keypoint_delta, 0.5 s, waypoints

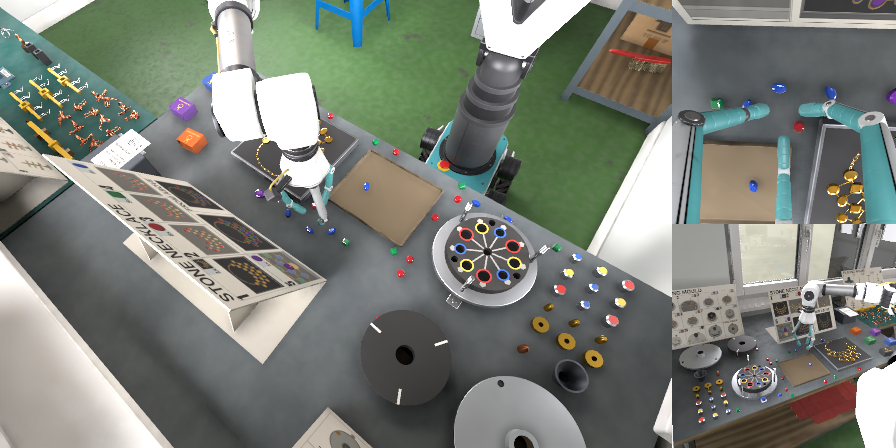R -86 634 365, 0 100 1, -42 -1 91, 40, tips 0 -26 200, 23 13 200, -23 13 200. Base. Camera 668, -6 88 46, 100 7 0

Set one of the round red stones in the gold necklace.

R493501529516500507489502491t500500500i500499499m500500500 B500500500
